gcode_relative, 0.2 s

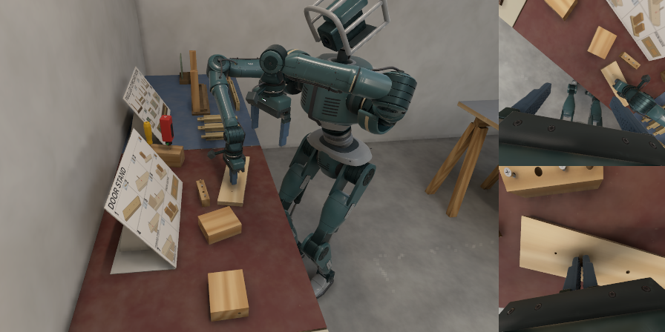R 428 -119 37, 1 0 -100, -24 -97 0, 6. L 472 110 377, 0 0 -100, 0 -100 0, 110. Base. Camera 1023 692 822, -52 -63 -58, -78 62 3

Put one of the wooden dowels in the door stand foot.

T1 G91 G1 X0.2 Y0.0 Z-1.2 A0.0 B0.0 C0.0 S0.4
